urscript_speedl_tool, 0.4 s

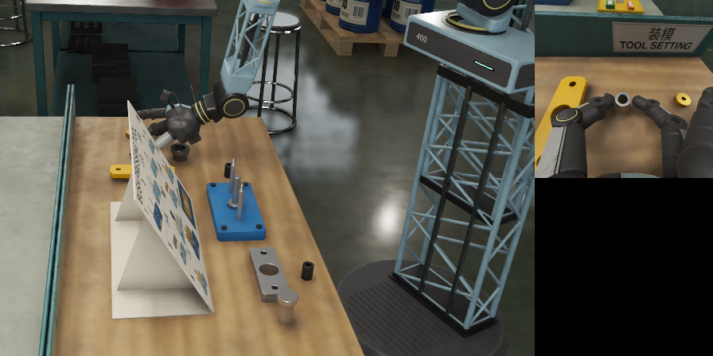R -257 891 1708, -83 55 -7, -10 -1 100, 29, tips 0 -28 176, 30 124 157, 0 25 178, -30 125 157. Camera 928, 4 49 87, 100 -9 0

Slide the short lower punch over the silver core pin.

speedl(in_tool([0.000, 0.000, 0.000, 0.00, 0.00, 0.00]), a=5)
rq_move(221)
set_thumb([0.000, 0.010, -0.003])
set_index([0.000, 0.000, 0.000])
set_middle([0.000, -0.020, -0.006])
set_ring([0.000, -0.004, 0.003])
